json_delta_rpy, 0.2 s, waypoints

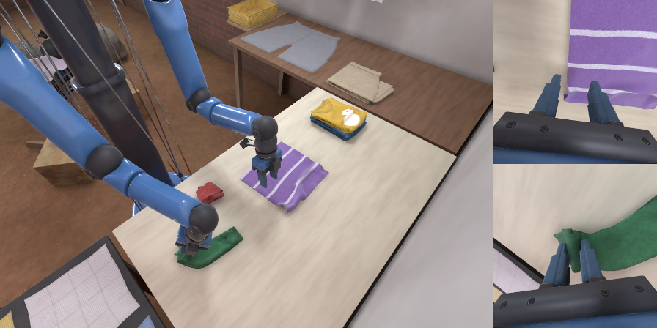R 493 -116 784, -26 -26 -93, 67 64 -37, 20. L 522 227 852, 14 -1 -99, 1 100 -1, 42. Base. Camera 833 -165 1566, -46 42 -78, 70 72 -2

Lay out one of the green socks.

{"right": {"position": {"x": 5.8, "y": 4.2, "z": 2.0}, "rotation": {"roll": 3.4, "pitch": -3.7, "yaw": -0.1}}, "left": {"position": {"x": 0.1, "y": 0.1, "z": 0.0}}, "base": {"forward": 0.0, "left": -0.2, "turn_left": 0.0}}
